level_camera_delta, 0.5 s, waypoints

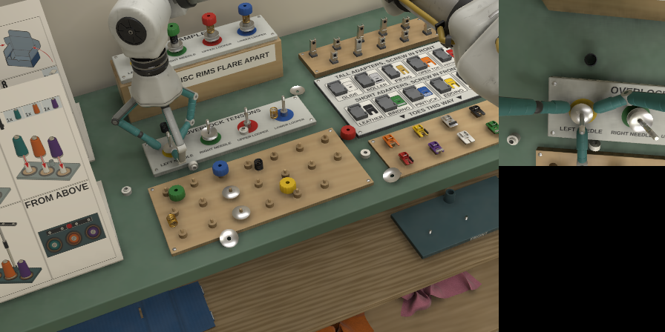R -209 744 795, 0 100 0, 100 0 -7, 34, tips 0 -24 167, 20 12 167, -20 12 167. Base. Camera 732, -6 70 71, 100 9 0

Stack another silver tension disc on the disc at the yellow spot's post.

R507477498500501499505t500498501i503501501m498501501 B500500500
